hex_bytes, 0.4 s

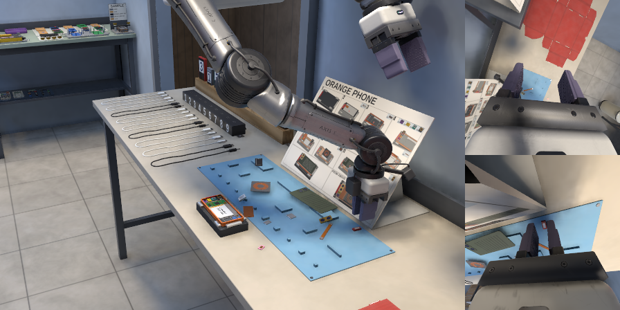R 312 598 1013, 0 100 0, 34 0 -94, 19. L 304 204 844, 37 83 -42, -76 1 -65, 63. Base. Camera 645, 0 41 91, 100 0 0

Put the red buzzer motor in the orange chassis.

80780B81A800800800CBE800800800800800800542800800800
